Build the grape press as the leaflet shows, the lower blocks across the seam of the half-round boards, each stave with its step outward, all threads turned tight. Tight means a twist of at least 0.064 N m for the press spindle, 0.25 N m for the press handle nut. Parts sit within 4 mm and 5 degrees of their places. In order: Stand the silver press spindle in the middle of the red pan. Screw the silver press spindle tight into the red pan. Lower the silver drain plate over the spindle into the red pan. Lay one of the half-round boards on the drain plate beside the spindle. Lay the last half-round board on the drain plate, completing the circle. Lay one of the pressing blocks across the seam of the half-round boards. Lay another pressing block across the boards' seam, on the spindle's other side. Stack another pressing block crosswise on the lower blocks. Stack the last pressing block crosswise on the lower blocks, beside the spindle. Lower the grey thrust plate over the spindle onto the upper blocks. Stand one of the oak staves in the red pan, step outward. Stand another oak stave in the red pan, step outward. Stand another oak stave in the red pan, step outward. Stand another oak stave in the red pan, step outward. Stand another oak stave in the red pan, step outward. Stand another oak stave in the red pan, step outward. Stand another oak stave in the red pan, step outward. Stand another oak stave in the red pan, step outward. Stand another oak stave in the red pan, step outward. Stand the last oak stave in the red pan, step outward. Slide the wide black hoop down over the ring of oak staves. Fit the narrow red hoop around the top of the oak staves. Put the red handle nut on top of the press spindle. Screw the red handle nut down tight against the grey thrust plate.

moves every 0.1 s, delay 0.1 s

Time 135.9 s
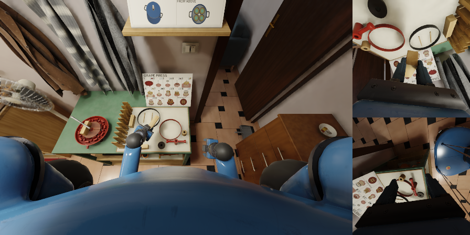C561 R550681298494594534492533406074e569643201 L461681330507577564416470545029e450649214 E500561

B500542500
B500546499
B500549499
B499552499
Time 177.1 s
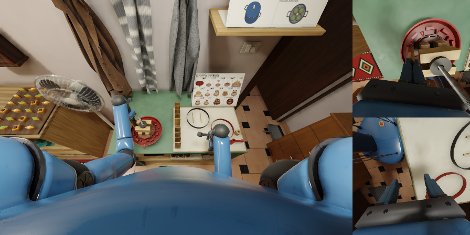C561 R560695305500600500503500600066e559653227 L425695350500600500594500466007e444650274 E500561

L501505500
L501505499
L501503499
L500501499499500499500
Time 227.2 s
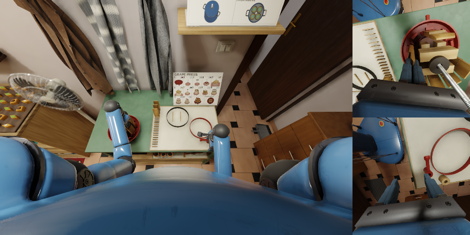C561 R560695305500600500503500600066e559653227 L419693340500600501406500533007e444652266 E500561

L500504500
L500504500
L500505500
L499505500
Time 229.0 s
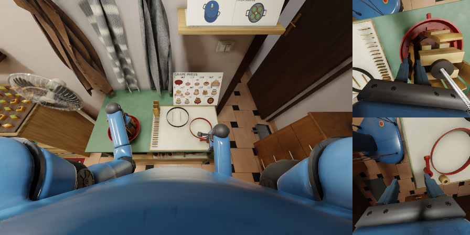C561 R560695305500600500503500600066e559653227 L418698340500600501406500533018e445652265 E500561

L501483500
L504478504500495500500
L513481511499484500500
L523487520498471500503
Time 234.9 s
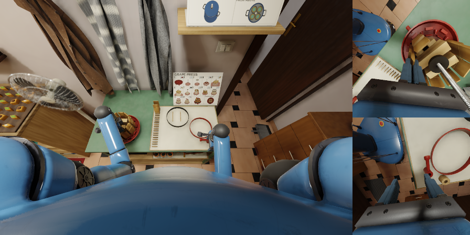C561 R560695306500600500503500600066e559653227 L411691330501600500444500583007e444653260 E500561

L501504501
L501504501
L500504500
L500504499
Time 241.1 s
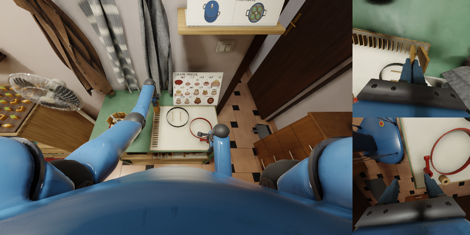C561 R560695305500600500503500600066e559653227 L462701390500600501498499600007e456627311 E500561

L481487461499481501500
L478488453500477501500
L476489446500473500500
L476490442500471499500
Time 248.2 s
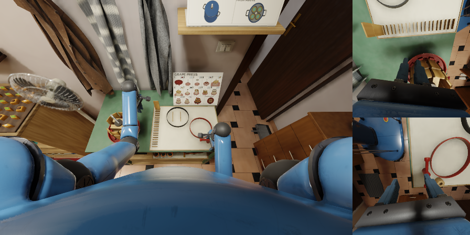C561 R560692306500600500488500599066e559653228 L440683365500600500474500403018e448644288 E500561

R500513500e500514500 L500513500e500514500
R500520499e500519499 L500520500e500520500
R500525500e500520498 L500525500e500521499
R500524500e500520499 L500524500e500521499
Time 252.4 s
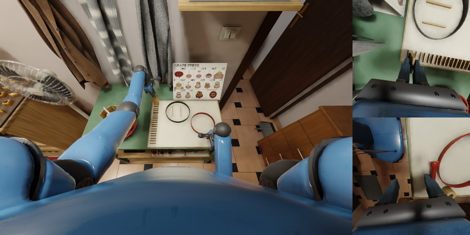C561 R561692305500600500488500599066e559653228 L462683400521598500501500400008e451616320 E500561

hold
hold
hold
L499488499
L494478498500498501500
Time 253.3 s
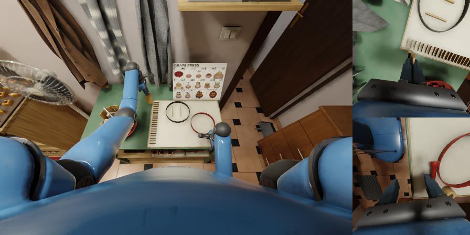C561 R560692305500600500488500599066e559653228 L448674396515599503516501401007e447622315 E500561

L438490484502480507500
L438490486503480507500
L438489487504480507500
L438489486505479507500
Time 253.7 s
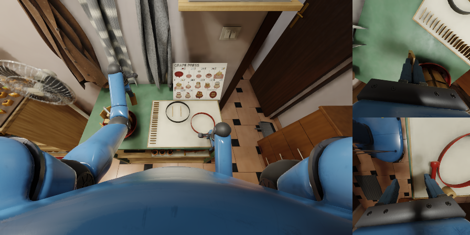C561 R561692305500600500488500599066e559653228 L421669389503599510545508411007e438629308 E500561

L440490481504479507500
L441491476504478508500
L444493469503477508500
L448494463501477507500
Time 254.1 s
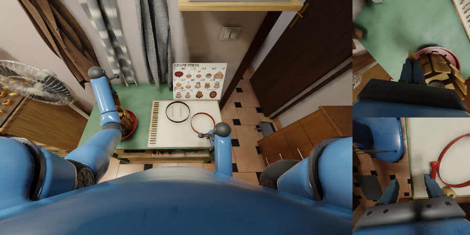C561 R561692305500600500488500599066e559653228 L398665381490598515567518428007e430632301 E500561

L454496456501475505500
L460498451502472503500
L472501448505466498500
L486504448509461492500
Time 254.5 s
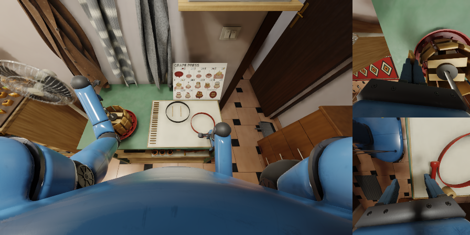C561 R561692305500600500488500599066e559653228 L375664359477597511591525466007e426638291 E500561

L502507458510464488500
L513508471510470485500
L516508482508478486500
L513508490505486490500
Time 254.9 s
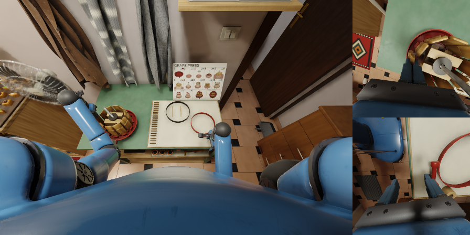C561 R561692306500600500488500599066e559653228 L377667343489598517598507519007e427645278 E500561

L508505496503493495500
L503502499501498498500
L500500500
hold
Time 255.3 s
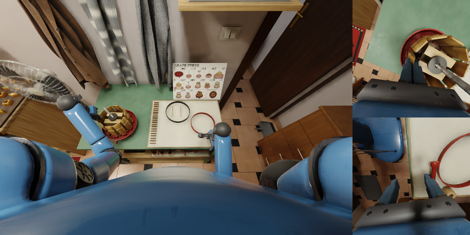C561 R561692305500600500488500599066e559653228 L379669341495598520596500528007e428647274 E500561

hold
hold
L501501499
L501503498
L501504499
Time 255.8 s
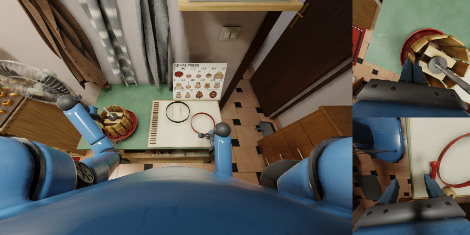C561 R561692305500600500488500599066e559653228 L379669341495598520596500528007e428647274 E500561

L501504499
L501504500
L500504500
L500505500
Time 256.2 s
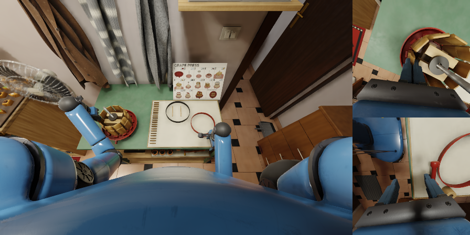C561 R561692305500600500488500599066e559653228 L380671341494598520596500528007e429647273 E500561

L501505500
L501504500
L501505500
L501505500
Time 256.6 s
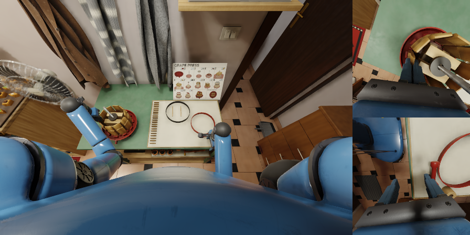C561 R561692305500600500488500599066e559653228 L380673341494598520596500528007e430648272 E500561

L501505500
L501503500
L501501500
hold
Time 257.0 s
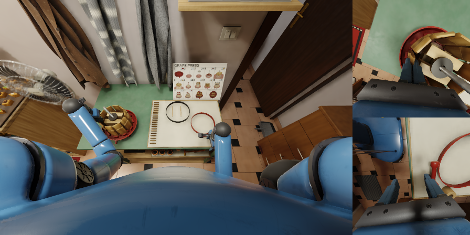C561 R561692305500600500488500599066e559653228 L380675341494598520596500528007e430648272 E500561

hold
L501500500501500500511
hold
L501500500500500499500
hold
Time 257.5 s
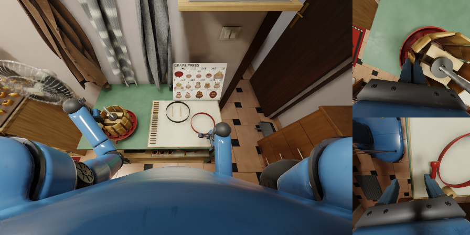C561 R561692306500600500488500599066e559653228 L380675341493598520596501528016e430648271 E500561

hold
L499500500
R498500504500495500500 L499494500
R495500511500487499500 L500483500
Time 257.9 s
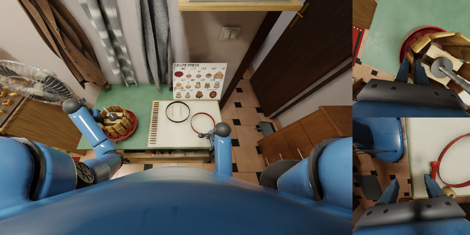C561 R561692305500600500488500599066e559653228 L380675341494598520596500528018e430648272 E500561

R492501521499475498500 L507478498501506503500
R488502531499463498500 L518480495502516507500
R486502538498456498527 L529484493501527512500
R486502541498452498500 L537487492501535516500
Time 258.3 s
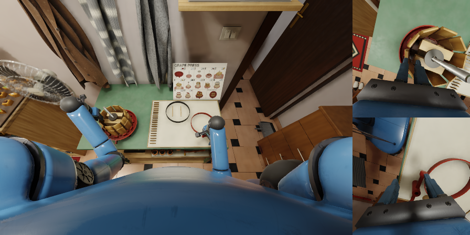C561 R556692316503600499446502584066e560654238 L385666339490597524599507511018e432649271 E500561

R486502542498450500500 L541490492499540518540
R486503542498451501500 L542493493497542518540
R486503542498451502500 L542496497494544517540
R486503542498450503500 L542501501492545516540
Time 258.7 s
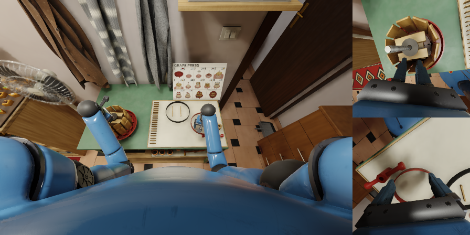C561 R550694336504600498403505523093e558654257 L403662336481593530582532452033e443653261 E500561

R487504543499450503500 L540506506490546514540
R487505543500451503500 L538509510488546512539
R487506543500451502500 L537513513487546510500
R488506543501450502500 L535516516486546508500
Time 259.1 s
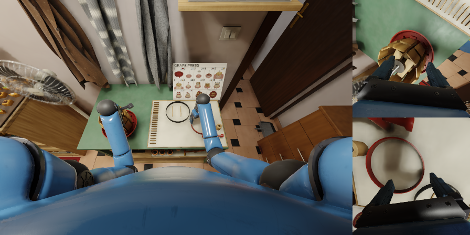C561 R544696355502600498414500449093e555649275 L421665339481594528522532408090e448654257 E500561

R487506543501450502500 L533517518487546506500
R487506543501450501500 L532518518488545505500
R488505542502452501500 L532518518489546505500
R489505540502454501500 L532518518490547504500
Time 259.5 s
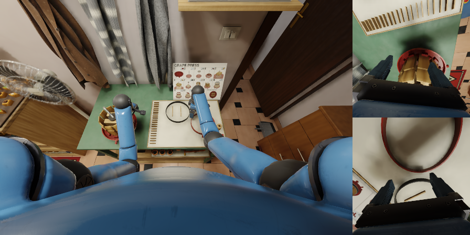C561 R538699374501600499473499404093e551640293 L436673347489597520453512412093e449653264 E500561

R490506533501462501500 L533517518491547504500
R493506522501474501500 L533517517493547504500
R497505513501485500500 L533517517494548504500
R499502505501494500500 L533517517494549504500
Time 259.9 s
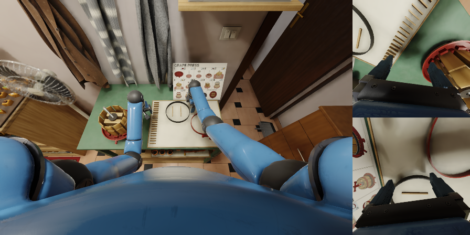C561 R535701386500600499521499402093e548628308 L449680354493599513410500457093e452651271 E500561

L533516517494549504500
L533516517494549503500
L534517518495549501500
L534517519495550500500
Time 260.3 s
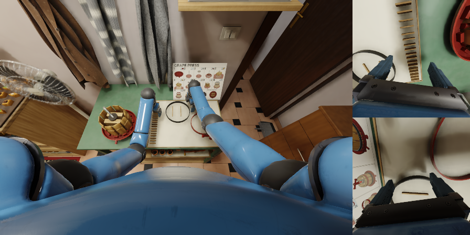C561 R534702387500600500526500403093e548627310 L463688362495600507405493531093e456648280 E500561

L533518519495549500500
L532520518496546499500
L525519514497537499500
L516517509499524499500
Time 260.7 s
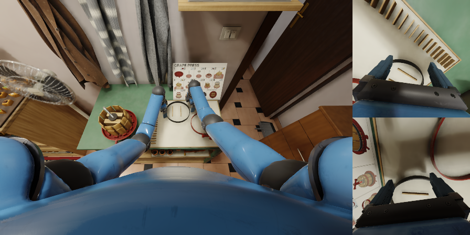C561 R534702387500600500526500403093e548627310 L480698371499600501458499591093e462642291 E500561

L508512505500512499500
L503505502500504499500
hold
hold
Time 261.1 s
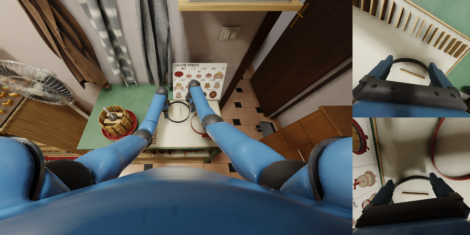C561 R534702387500600500526500403093e548627310 L483702373500600500474500597093e464639296 E500561

R500507499 L498508499
R500515499 L497515499
R500516499 L497517500
R500514500 L499515501501500500500
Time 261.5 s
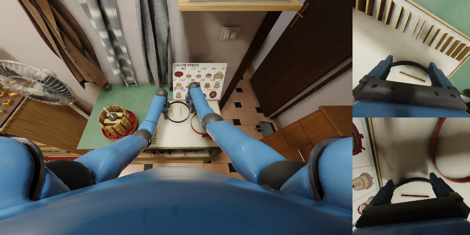C561 R534705387500600500526500403093e548626311 L482706373500600500474500596093e464639296 E500561

R498509499 L502509500
R496502499 L504502500
R495499498 L505499501
R495499498 L505499501
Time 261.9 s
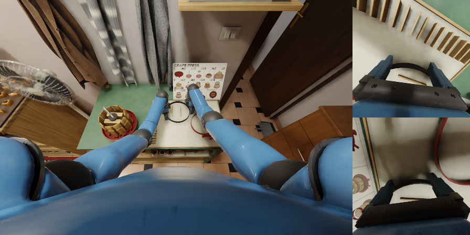C561 R533709387500600500526500403094e547624312 L483710373500600501474499596093e464638296 E500561

R496500499 L504499501
R495500499
R495500498500500501495 L505499501500500499495
hold
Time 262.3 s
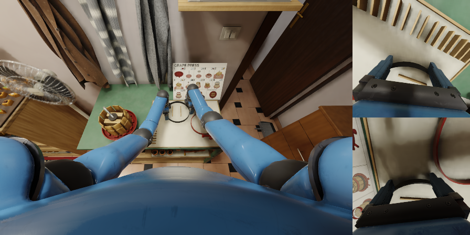C561 R533709387501600500526500403094e547624312 L484710373499600500474500596093e465638297 E500561

hold
hold
L505499502
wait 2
R494500499
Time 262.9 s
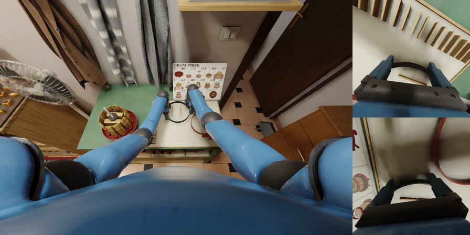C561 R533709387501600501526500403090e547625312 L483710373499600500474500596090e465638297 E500561

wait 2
R494494498 L506493502
R493487498 L506486502
R492483498 L506481502
R491481496 L506479500502500499500
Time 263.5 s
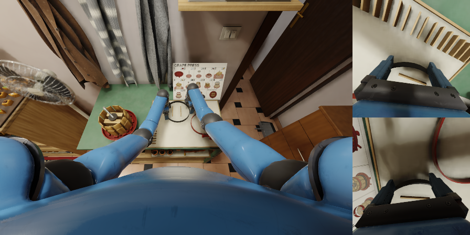C561 R533707386501600501526500403090e547626310 L483708373499600500474500596090e465638296 E500561

R484479489502499502500 L499477493504500499500
R476478481504499503500 L491475485506501499500
R472477476506500504500 L487475481508501499500
R471476474506500505500 L486475479508501500500
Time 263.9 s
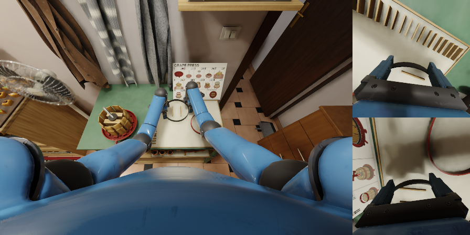C561 R529698383501600505526504404090e546633302 L480699369497600504473496596090e462643289 E500561

R471476474506499505500 L486475479508501500500
R471477476506499504500 L487476480508501500500
R471478476506499504500 L487476481507501500500
R471478476506499505500 L487476480507501500500
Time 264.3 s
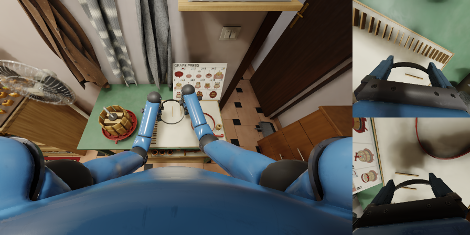C561 R522689374499599514525514404090e546643289 L472690361494599514474485595090e458650275 E500561

R471477476506499505500 L486476480508501499500
R471476475506499505500 L486476480508501499500
R471476475506499505500 L486476479508501500500
R471477475506498505500 L486476479508501500500
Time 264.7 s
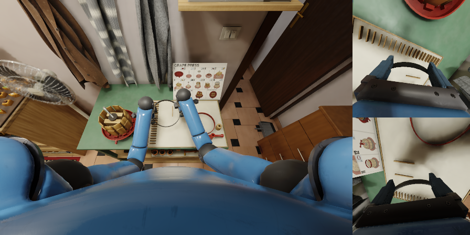C561 R512679363496597526524526407090e545647279 L462679350491596525474473593089e454653262 E500561

R471477476506498504500 L486476480508501500500
R471478476506499504500 L487477481507502500500
R474481479505499504500 L490480484506502499500
R478484483504498504500 L494485488505502499500
